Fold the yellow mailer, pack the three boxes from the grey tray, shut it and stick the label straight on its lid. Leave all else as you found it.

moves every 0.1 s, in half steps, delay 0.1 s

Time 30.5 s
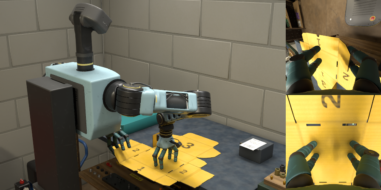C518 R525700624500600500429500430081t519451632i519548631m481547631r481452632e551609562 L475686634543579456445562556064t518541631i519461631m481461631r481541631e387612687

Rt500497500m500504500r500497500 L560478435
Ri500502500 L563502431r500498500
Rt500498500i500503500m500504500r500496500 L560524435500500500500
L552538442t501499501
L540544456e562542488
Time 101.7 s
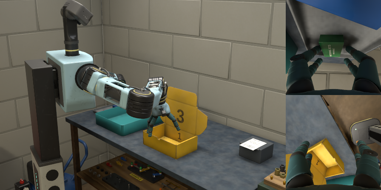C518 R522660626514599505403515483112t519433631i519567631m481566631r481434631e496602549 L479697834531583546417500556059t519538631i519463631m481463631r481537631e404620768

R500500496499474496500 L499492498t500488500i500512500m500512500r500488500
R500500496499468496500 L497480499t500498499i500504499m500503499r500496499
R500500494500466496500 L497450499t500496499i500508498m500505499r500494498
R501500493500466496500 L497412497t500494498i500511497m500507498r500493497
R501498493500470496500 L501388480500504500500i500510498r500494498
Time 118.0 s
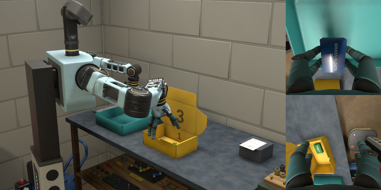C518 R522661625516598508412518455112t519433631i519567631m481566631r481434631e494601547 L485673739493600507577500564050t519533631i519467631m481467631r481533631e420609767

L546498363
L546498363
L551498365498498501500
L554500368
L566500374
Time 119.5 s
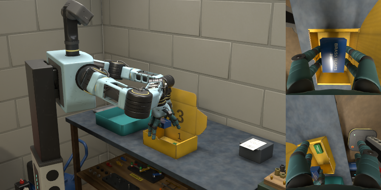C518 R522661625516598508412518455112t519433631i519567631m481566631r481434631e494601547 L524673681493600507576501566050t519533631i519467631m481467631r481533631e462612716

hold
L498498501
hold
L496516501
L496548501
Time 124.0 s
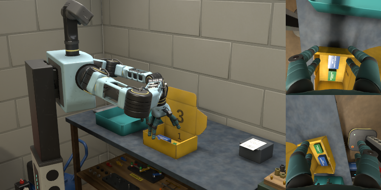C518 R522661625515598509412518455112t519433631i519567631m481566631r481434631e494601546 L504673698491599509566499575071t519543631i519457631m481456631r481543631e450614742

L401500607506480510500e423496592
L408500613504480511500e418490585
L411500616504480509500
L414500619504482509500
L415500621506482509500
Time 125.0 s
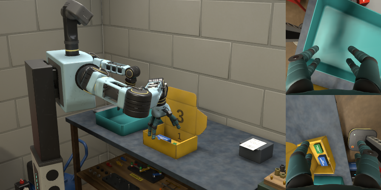C518 R522661625515598509412518455112t519433631i519567631m481566631r481434631e494601546 L470672744477597511544500590071t519543631i519457631m481456631r481543631e413610769

L419500619506482509500
L419500619506482509500
L419500619504480509500
L419500619504480509500
L421498618504482509500
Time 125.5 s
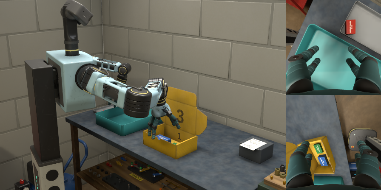C518 R522661625516598508412518455112t519433631i519567631m481566631r481434631e494601546 L454673769470595509532501595071t519543631i519457631m481456631r481543631e395606772

L421500618504482509500
L420506617504482509500
L429530602503484507500
L447564577504488505500e493504499
L466574548e506510500
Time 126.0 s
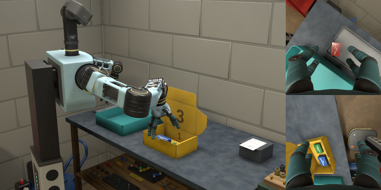C518 R522660625516598508412518455112t519433631i519567631m481566631r481434631e494601547 L439677791464593506520501598071t519543631i519457631m481456631r481543631e387604772

L482554525
L492526507503498501500
L496508501
hold
hold
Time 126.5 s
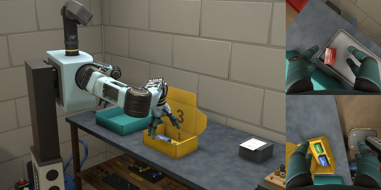C518 R522661625516598508412518455112t519433631i519567631m481566631r481434631e494601547 L437684794463593507519500598071t519543631i519457631m481456631r481543631e388605772

L514530497500502500500
L526556496
L530562494
L524550497501502497500
hold
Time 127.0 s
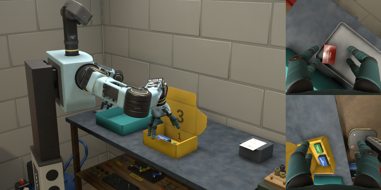C518 R523661625516598508412518455112t519433631i519567631m481566631r481434631e494601547 L441693794463593507520500598071t519543631i519457631m481456631r481543631e394609772

hold
L499504498
L497500499500500500500
L499500498
hold
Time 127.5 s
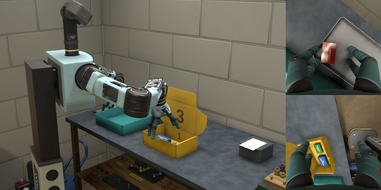C518 R522661625516598508412518455112t519433631i519567631m481566631r481434631e494601547 L442694794464593507520500598071t519543631i519457631m481456631r481543631e395610771

L491498499
L476494503
L469496504
L476500503
L487506501
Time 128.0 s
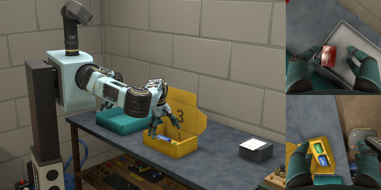C518 R522661625516598508412518455112t519433631i519567631m481566631r481434631e494601546 L438694794464593507520500598071t519543631i519457631m481456631r481543631e392609771

L496512500
L499514498
L499512498
L498508501
L498504505
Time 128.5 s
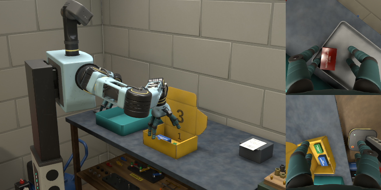C518 R522661625516598508412518455112t519433631i519567631m481566631r481434631e494601547 L438696794463593507520500598071t519543631i519457631m481456631r481543631e392610771

L499502513
L499502524
L501502534
L499502541
L500500543
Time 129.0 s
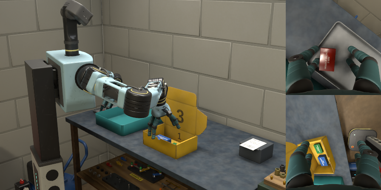C518 R522661625516598508412518455112t519433631i519567631m481566631r481434631e494601547 L438697800463593507520500598071t519543631i519457631m481456631r481543631e394610771

L499498541
L501498534
L499498524
L500498515
hold
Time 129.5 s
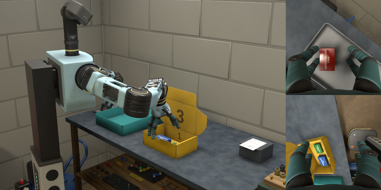C518 R522661625516598508412518455112t519433631i519567631m481566631r481434631e494601547 L438697806463593507520500598071t519543631i519457631m481456631r481543631e397611771

hold
hold
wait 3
L500500496
hold
hold
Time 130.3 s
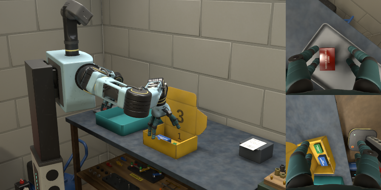C518 R522661625516598508412518455112t519433631i519567631m481566631r481434631e494601547 L438697806463593507520500598071t519543631i519457631m481456631r481543631e397611771

hold
hold
L502504488497498486500t500495500i500505500m500505500r500495500
L504508479495498472500
L503510475493498462500t500495500
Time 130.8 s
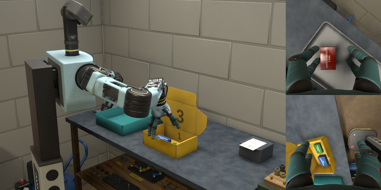C518 R522661625515598508412518455112t519433631i519567631m481566631r481434631e494601547 L439698805469595506519500598065t519540631i519459631m481459631r481541631e395611771

L502508478491498456500t500496500i500505500m500505500r500495500
L501504482490496454500t500497500i500505500m500505500r500495500
L500502489491496456500t500493499i500510499m500510499r500489499
L500500494494498468500t500492499i500511499m500511499r500488499
Lt500501500i500499500m500499500r500501500
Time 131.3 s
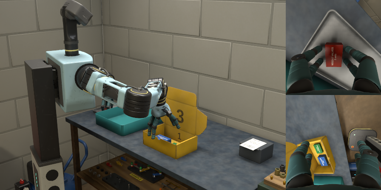C518 R522661625516598508412518455112t519433631i519567631m481566631r481434631e494601547 L440699802497600501518500598047t519532630i519469631m481469631r481531631e383607771

hold
Lt500505501
hold
hold
Lt500488500i500512500m500512500r500488500
hold
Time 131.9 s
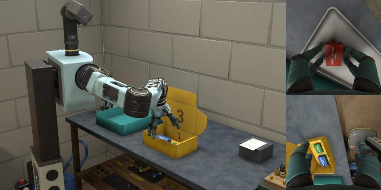C518 R522661625516598508412518455112t519433631i519567631m481566631r481434631e494601547 L440699802500600500518500598052t519535631i519466631m481466631r481534631e381606770

Lt500488500i500512500m500512500r500488500
Lt500497499i500503499m500503499r500497499
Lt500496498i500507498m500507498r500493498
Lt500494498i500511497m500510497r500490497
L499492498
L499482498
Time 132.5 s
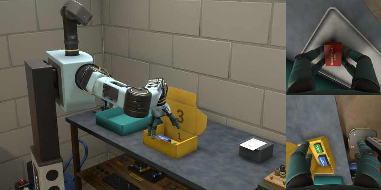C518 R522661625516598508412518455112t519433631i519567631m481566631r481434631e494601547 L440699802500600500518500598035t519526631i519474631m481474631r481526631e381606770

L499454498i500509498
L497416499
L503388490500502500500
L510378472500506500500
L526392446500512500500
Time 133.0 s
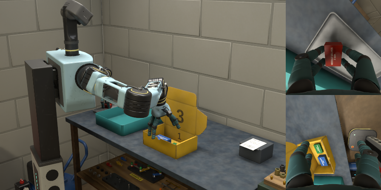C518 R522661625516598508412518455112t519433631i519567631m481566631r481434631e494601547 L441684800500600500519500598035t519526631i519474631m481474631r481526631e376601770

L542420416500518500500
L552452395500524500500
L560476381500526500500
L562490376498528501500
L563496373498528501500e550518512
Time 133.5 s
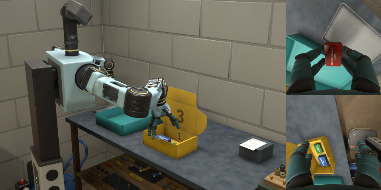C518 R522661625516598508412518455112t519433631i519567631m481566631r481434631e494601547 L451673781500600501533499594035t519526631i519474631m481474631r481526631e377600770

L561498374498530501500e556518512
L563498373500530500500
L561498374500530500500
L561498374500528500500
L561500374497528499500
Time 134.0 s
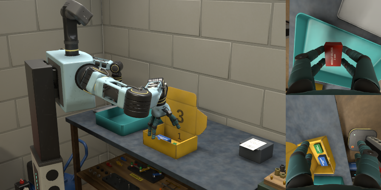C518 R522661625516598508412518455112t519433631i519567631m481566631r481434631e494601547 L464673756500600501552499585035t519526631i519474631m481474631r481526631e391605772

L561500374497528499500
L561500374497530499500e604528486
L561498374500530500500
L562498376500528500500
L562498376499528498500
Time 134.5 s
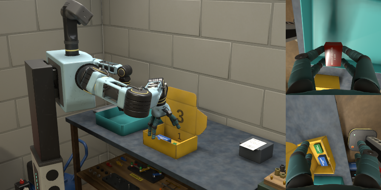C518 R522661625516598508412518455112t519433631i519567631m481566631r481434631e494601547 L476673733500600501567500574035t519526631i519474631m481474631r481526631e412611769

L562498376499528498500
L561498374499530498500
L561498374499530498500
L561498374499528498500e606508425
L560498376499528498500
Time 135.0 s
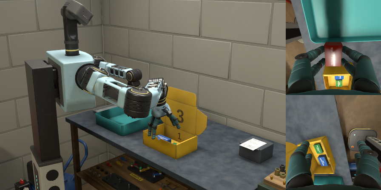C518 R522661625516598508412518455112t519433631i519567631m481566631r481434631e494601547 L490673708500600501581500559035t519526631i519474631m481474631r481526631e435616757

L560498376499528498500
L549498396499524498500
L529498434
hold
L501498493
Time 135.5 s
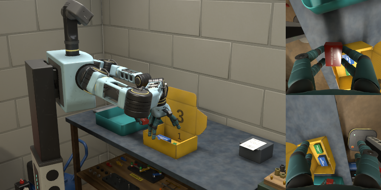C518 R523661624515598508412518455112t519433631i519567631m481566631r481434631e494601547 L500673687500600501589500546035t519526631i519474631m481474631r481526631e449616743

hold
hold
hold
hold
hold
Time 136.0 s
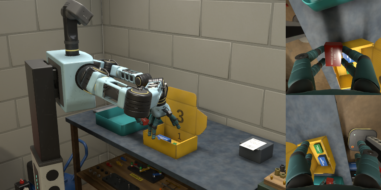C518 R522661625516598508412518455112t519433631i519567631m481566631r481434631e494601546 L500673687500600500589499546035t519526631i519474631m481474631r481526631e449616743

L497500503
hold
hold
hold
hold
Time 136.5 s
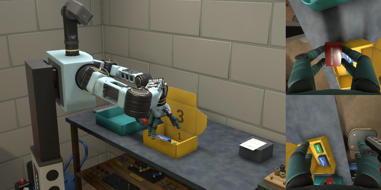C518 R522661625516598508412518455112t519433631i519567631m481566631r481434631e494601546 L500673687500600500589499546035t519526631i519474631m481474631r481526631e449616743

B500495503
B500486507
B500477511
B500468515
B500460520
